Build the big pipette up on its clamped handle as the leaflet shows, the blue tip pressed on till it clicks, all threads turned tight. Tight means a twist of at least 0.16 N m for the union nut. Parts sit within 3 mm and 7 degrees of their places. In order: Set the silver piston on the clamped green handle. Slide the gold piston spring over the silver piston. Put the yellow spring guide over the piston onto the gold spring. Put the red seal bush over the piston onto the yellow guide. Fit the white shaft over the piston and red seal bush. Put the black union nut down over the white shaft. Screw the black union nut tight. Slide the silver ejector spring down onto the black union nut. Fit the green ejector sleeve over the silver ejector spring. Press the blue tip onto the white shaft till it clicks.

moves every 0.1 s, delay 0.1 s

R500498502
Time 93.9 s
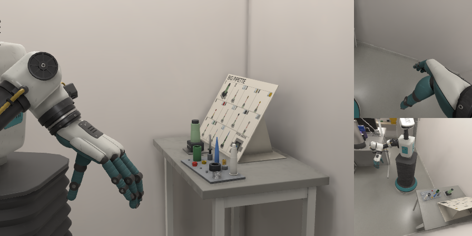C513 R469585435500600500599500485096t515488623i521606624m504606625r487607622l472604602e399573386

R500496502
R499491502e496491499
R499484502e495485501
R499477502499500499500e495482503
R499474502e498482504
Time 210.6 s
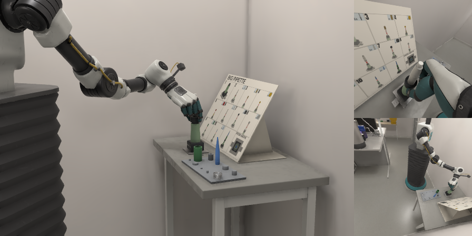C513 R517597666528593524570497429023t513520624i515571625m506545563r490542556l478542551e438557607

R501499498500472500500t500496500i500504500
R501499497500460500500t500497500
R502498497500453500500t501499500i500503500m500499504r500500503l500499501
R502497498500450500500m500500506r500499504l500498505
R503497500501450500500m500500506r500497504l500499504
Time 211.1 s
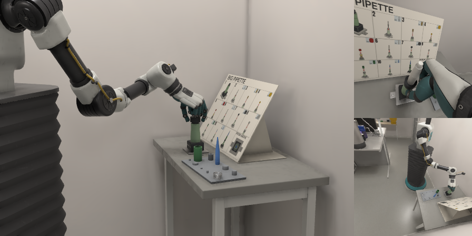C513 R517598666505593536600497494028t514517624i515576625m506544566r490541559l478540552e441570587

R502498501501453500500m500500506r500499506l500500505
R502498501501454500500t501504500i500496500m500499506r500500506l501499505
R502498501500456500500t501511500i500495500
R502498501500457501500t501507500i500495500
R501498502500460501500i500495500
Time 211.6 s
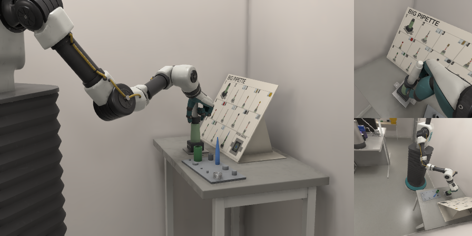C513 R517598666477593528572497569020t516522625i515572625m506543574r490540566l479539559e457564576

R502497502501465501500t499497500i500498500
R501497501501477501500t499504499i501496499m500500499r500500499
R499497499500499500500t500510498i501492498m500500497r500500497l500501498
R497498498500519500500t501512498i501490498l501500497
R495498497500533500500t500509499i500493499m500500497r500500497l501500497
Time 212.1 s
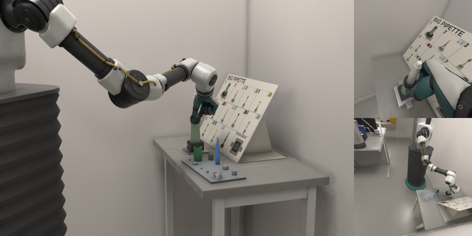C513 R518598666471593523556497582019t514523624i515570625m506543572r490540564l479539558e462560578

R495498498500540500500t502509498i501492498m500500497r500500497l501500498
R496498499500542500500t502510498i501490498m500500497r500500497l500500498
R496498499500543500500t503510498i502489497m500500497r500500497l500500498
R496498500500544499500i501489498m500500497r500500497l500500498
R495498500500548499500i501490498m500500497l500501498
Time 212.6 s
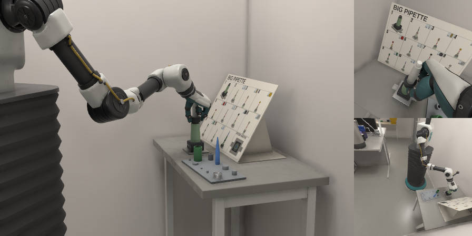C513 R517598666494593537598498521019t514523624i516569625m506543567r491540560l479539554e445570581

R495498501499551499500m500500497r500501497l500501498
R495498502499553500500
R496498503499551500500t503509498i501493498
R497498503499543499500t501504499i500497499r500500501
R498498502499531499500t501499500i500501500m500500501l500500501
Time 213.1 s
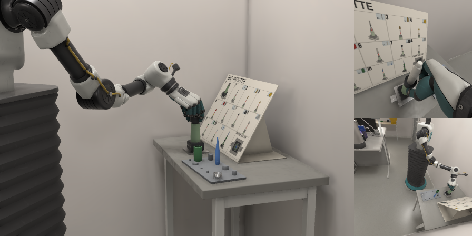C513 R516598666525593527578497438020t513522624i515569625m506543564r491541557l479540552e437561603

R500497501500509500500t501497500i500503500r500499501
R501497499500486500500t501495500i500505500
R501498497500468500500
R501498497500457500500
R502497497500450500500t501500500i500502500m500500504r500500503l501499502
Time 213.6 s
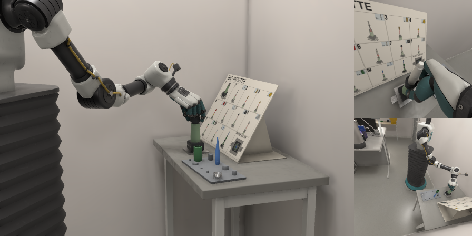C513 R517598666519593532589497454027t514517624i515574625m506543565r491540558l478540553e437563600

R503497499500448500500m500500506r500500504l500499504
R503498501500450500500m500500506r500499504
R502498501501454500500m500500505l500500503
R502497501501456500500t500507500i500494500r499500504l500500503
R502497501501458500500t500503500i500498500r499501503
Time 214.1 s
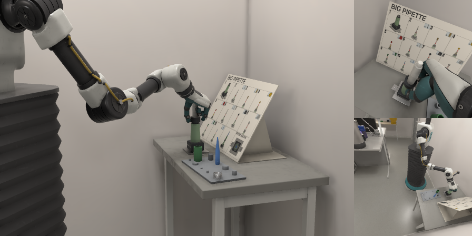C513 R517598666485593533588497548026t515519624i515575625m506543573r491539564l478539558e452568577

R502497502500458501500t501506500i501494500m500500499r500501501l501500500
R501498502500461501500t500499500i500496500m500501501r500501501l501500501
R501497502501467501500
Rt500502500i500499500
R498497499500506500500t501507499i501495499m500500498r500500498l500500498
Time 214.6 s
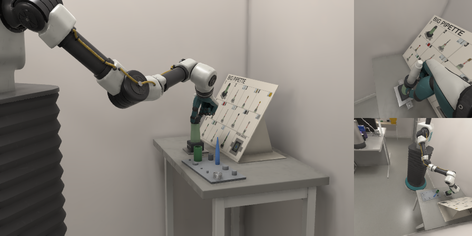C513 R518598667468593519546497589022t515520624i515571625m506544574r490540566l479539560e465557580

R496498497500525500500t501512498i501491498m500500497r500500497
R496497497500535500500m500500497l501500497
R496497498500540500500t502510498i501489497m500500497r500500497l501500497
R496498499500543499500i501488498m500500497r500500497
R496497499500544499500m500500497l500500498
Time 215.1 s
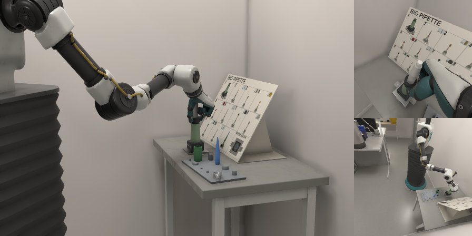C513 R517598666482593533584498554019t514523624i515570625m507544570r490540562l479539556e455566576

R495497500500546499500i501489498m500500497r500500497l500500498
R495498500500549499500
R495498501499551500500t502511498m500500497r500501497l500501498
R496498502499552500500
R496497503499550499500t502507499i501494499r500500499l500500499
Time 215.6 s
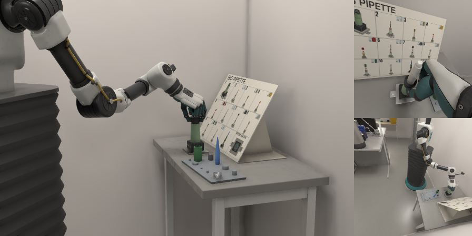C513 R517598666516593533592498461020t514522624i515569625m507544565r490541558l479540553e437566595

R497497503499541499500t501502500i500499500m500500501r500499501l500499501
R498497502499525499500t501499500i500502500m500500502
R500497500500502500500t501497500i500504500
R501498498500480500500t501496500i500504500
R501498496500464500500
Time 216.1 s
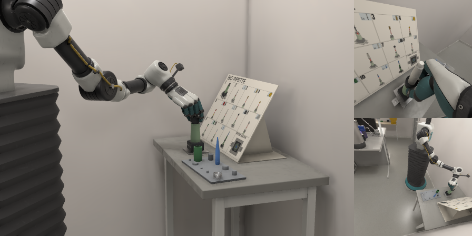C513 R517598666525593528579497439025t514519624i515573625m507544567r491540559l478539554e437561603

R501497497500454500500i500502500
R502497498500449500500i500502500m500500504r500500502l500500502
R503498500500449500500t501500500m500500505
R503498501501451500500m500500505r500501504
R502497501501454500500m500500504r500501504l501500502
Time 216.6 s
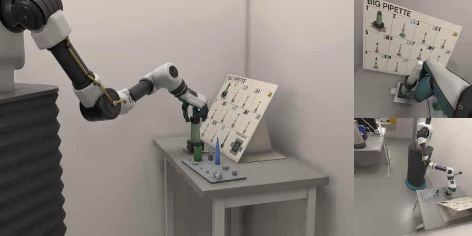C513 R517598666497593537599497515028t515517624i515576625m507544571r491540561l478539555e442570585

R502497501501457500500t500505500i500495500r499500505l501500504
R502498502500458501500
R502498502500458501500i500495500
R501497502501463501500t500504500i500495500
R501496501501469500500t501500500i500498500
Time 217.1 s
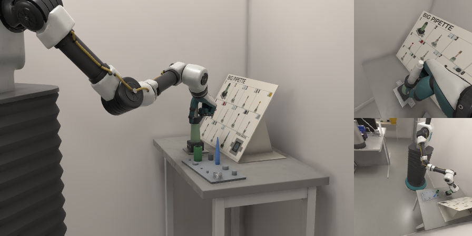C513 R518598666470593522555498583021t515522624i515571626m507544574r490540566l479539559e462560578

R500496501501480500500t500504499i500495499m500500499r500501499l500500499
Rt500509498i501491498m500500497r500500497l500500497
Rt500512498i502490498
Rm500500497r500500497
Rt499509499i501492499m500500497r500500497l501501498
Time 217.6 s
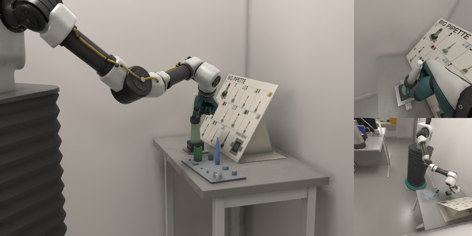C513 R518598667467593518540497592020t516522624i516570625m507544571r490540563l479539557e466555582

Rt499505499i500495499m500500497l501501498
Rm500500497r500500497l501501498
R498497499m500500497r500501498l500501498
Rt500506499
hold
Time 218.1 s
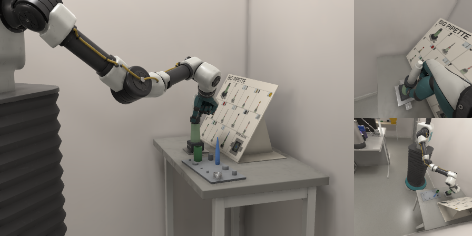C513 R518598667467593518540497592020t515522624i515570625m507544566r490541560l479541554e466555582

hold
R499497499500504500500t500507499i501493499m500500501r500501500
R498497499500508500500t501511498i502488498m500501500r500501499
R498497499500513500500t501513497i502487497m500501498r500501498l500500499
R498497498500518500500t502514497i502486496l500500498
R497497498500522500500t502515497i501486496m500500498r500501498l500501498
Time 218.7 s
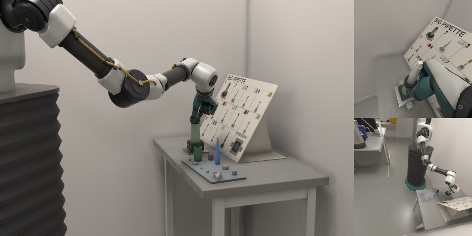C513 R518598667469593521550497587020t514523624i515570626m507545566r490542559l478541553e464558579

R497497498500526499500i501485496m500500498r500501498
R497497498500528499500t503516497
R497497498500528500500i502484496
R497497498500528500500t503517496
R497497499500529500500t503519495i503482495
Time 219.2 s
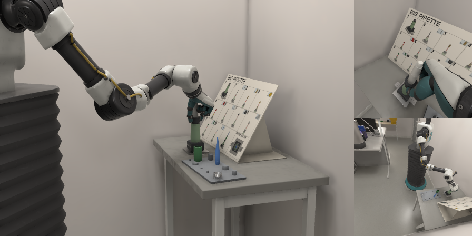C513 R517598666483593534586497551019t514523624i514570625m507545563r490543557l478542551e451568577

R497497499500529499500i503481495
R497497499500528499500t503521494i503480494
R497497500500528500500t503524493i503477493
R497497500499529500500t504526492i504474491
R497497500499529499500t505529491i505472490
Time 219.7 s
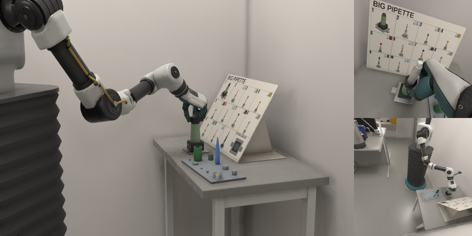C513 R517598666500593538600497506019t514523624i515569625m507545563r490543556l478542551e442570584

R497497500500529499500
R498497500500528499500
R498497500500527500500t508528491
R498497500500521500500
R499497499499515499500t511528491
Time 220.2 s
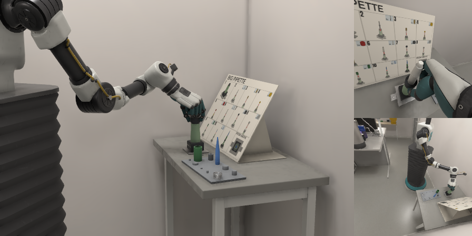C513 R516598666520593532588498453018t509525624i518569626m507545563r490543556l478542551e437564599

R499497499499511499500
R499497499500510500500t513528491
R499498499500496500500
Rt514528491
hold
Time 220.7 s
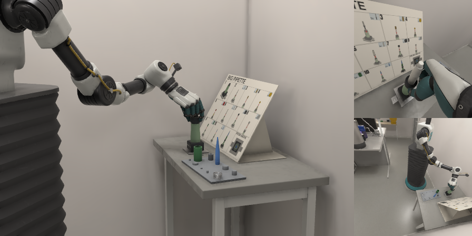C513 R516598666522593530584497446018t511524624i518569626m507545563r490543556l478542551e437563600

hold
Rt513529490
Rt507515497i500485496
Rt500499500i500499500
Rt500498500i500502500
Rt501496500i501504500
Rt502491500i500509500m500499503r500499502l500499501
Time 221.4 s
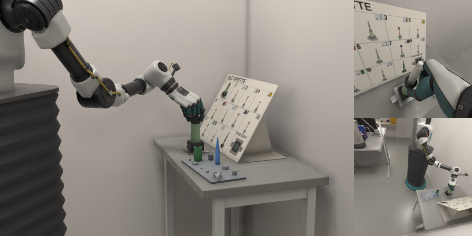C513 R517598666522593530585497447022t511521624i518571626m507545563r490543556l478542551e437563601

Rt503491500i498508500m500499506r500499504l501498505
Rt503494500m500500507l500499503
Rt502499500i498501499m500500506r500497504l501498504
R498494499m499500505r500498504l501498503
R498485498m499500504
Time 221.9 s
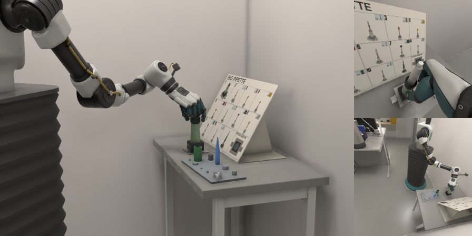C513 R516597666522593530584497446033t514514624i516579625m507544571r490540561l479540556e437563601

R497478491t500502500i499499500r500501504l500500503
R496477478501501500500r500500502
R494486464t501504500i500497500r500501502
R493499455t501511499i501490499m500500498r500501499l500501499
R493510451500500499500t500503500i500497500m500500501r500501500l501500500
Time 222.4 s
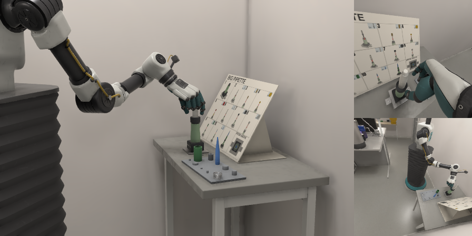C513 R515590655522593530584498446029t515517624i515577625m506544574r490540566l479539559e436570590

R493514451500501499500t501510499i501490499m500500499r500500498l500500499
R495516452t499496501i499503501m500500502r500500501l500500501
R498516451500501499500t500496501l500500501
R502516451t499495501
R505516452t500498500
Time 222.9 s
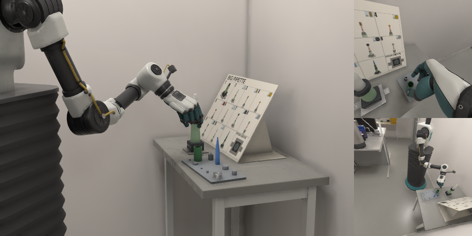C513 R513597632524592531583497445023t515521624i515573626m506544574r490541565l479539559e436578568

R509516453501501500500
R511516454
R514515454
R516515455500501499500
R517515455
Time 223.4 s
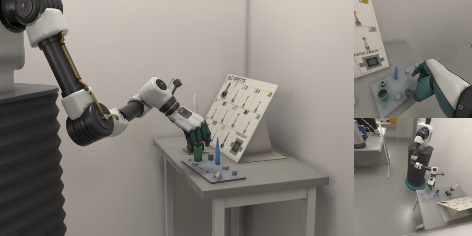C513 R520608604524592532583497444026t515519624i515575626m506544574r490541566l479539560e446571531

R518515456
R518513461
R514511469501500499500
R509507480
R504502491
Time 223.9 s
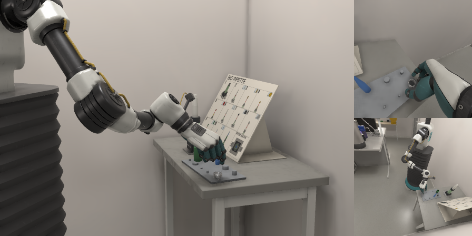C513 R529615584526591532583497444026t515519624i515575626m506544575r490541566l479539560e455557513

hold
hold
hold
hold
R499499501
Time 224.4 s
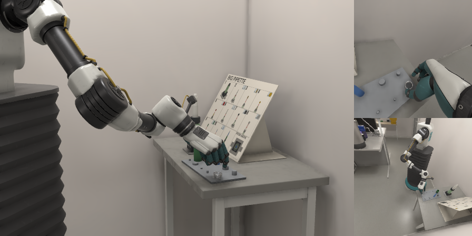C513 R530616582526591532582496444026t515519624i515575626m506544574r490541566l479539560e456556513

R499500502
R500500502
hold
hold
hold
R500505500499500501500
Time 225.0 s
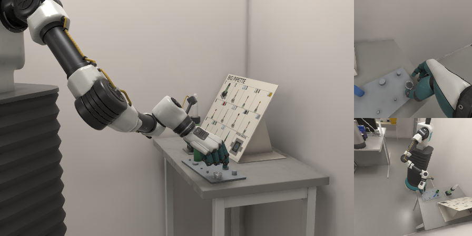C513 R530616583526591532582497444026t515519624i515575626m506544574r490541566l479539560e455557514

R501512500
R501515501
R500513501t500502500i500498500
R499510501t501506499i501493499m500500499r500500499l500500499
R499506501t500501500i500498500m501500500r500499500l501500500
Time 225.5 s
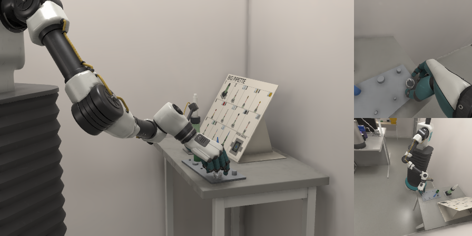C513 R530623583525592532582497444025t515519624i515574626m506544574r490541566l479539560e451562517

Rt500505499i500495499m500500499
Rt499500500i499501500m500500501r500500501
hold
Rt500503500i500496500
Ri500496500
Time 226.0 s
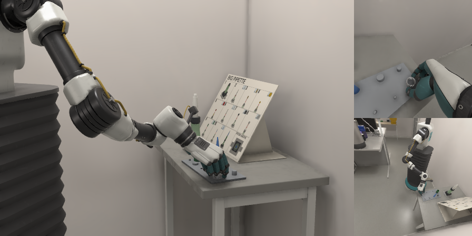C513 R530624583525591532582497444019t515523624i515571625m506544575r490540566l479539560e451563518

Rt500504500i500495500
Rt500503500i500496500
Ri500495500
Ri500497499m500500499r500500499
Rt501506499i501493498m500500497r500500497l500500498
Rt501511498i502490497l500500497
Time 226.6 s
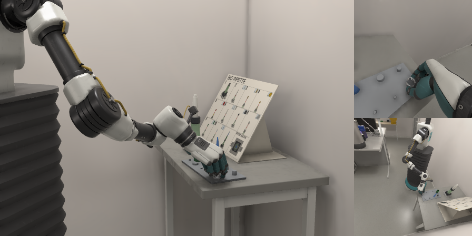C513 R530624583525591532582497444014t515526624i515566625m506544574r490540566l479539560e451563518

Rt501511497m500500497r500500497
Rt500512497i501490497m500500497r500500497l500500497
Rm500500497
Ri501489497m500500497r499500497l501501498
Rt501511497m500500497r499500497l501501498
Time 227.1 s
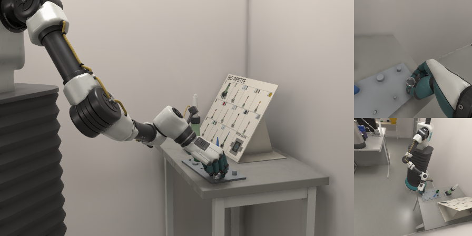C513 R530624583525591532582497444013t515527624i515565625m506544570r491540562l479539556e451563518

R500494500
R500486501m500500497r500501497l500500498
R499474503
R498463508m500500497l500501498
R497459518
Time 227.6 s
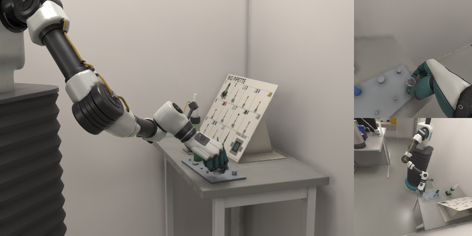C513 R530619583525591532582497443013t515527624i515565625m506544565r490541558l479540553e454560516

R495463529m500501498r500501499l500501499
R494467539
R493471545
R493474547r499501499
R493475547
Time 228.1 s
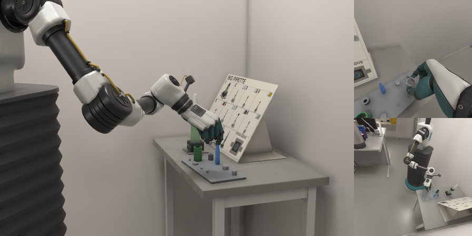C513 R528600598525591532582497444013t515527624i515565625m506545563r490542557l478541551e456564527

R492475547
R492475545
R492475546
R492475545
R492474546
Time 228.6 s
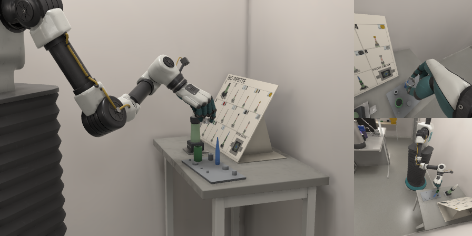C513 R524587626525592531582497444013t515527624i515565625m506545563r490542556l478541551e447573566

R492474545
R492475545
R492475545
R492474545
R492475544
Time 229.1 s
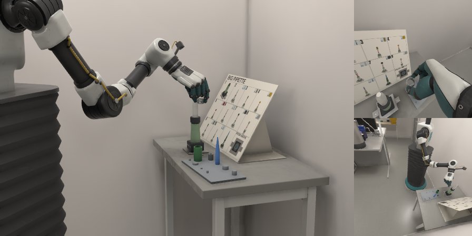C513 R520574650525592531582497443013t515527624i515565625m506545563r490542556l478541551e442565594

R493481539
R494492530
R496499518
R498500507
R498499501
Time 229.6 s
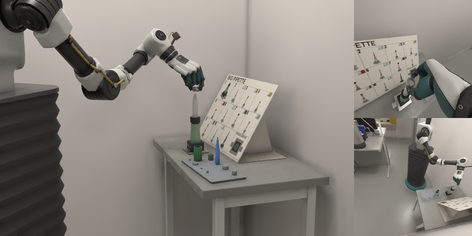C513 R517569666525592531582497443013t515527624i515565625m506545563r490542556l478541551e440557606

hold
hold
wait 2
R498498498
hold
hold
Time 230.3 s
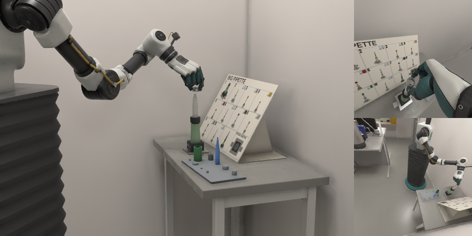C513 R517569666525592532582497444013t515527624i515565625m506545563r490542556l478541551e439558606

hold
R499503500
R498508500
R498510500
R498510500
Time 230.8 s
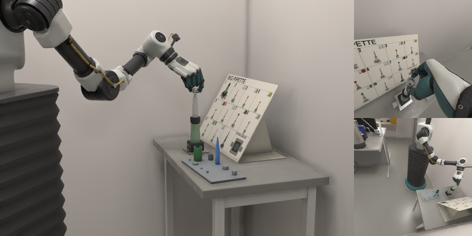C513 R517571666525592531582497444013t515527624i515565625m506545563r490542556l478541551e439558605

R499515500
R499521499
R499526499
R499528499
R498527499
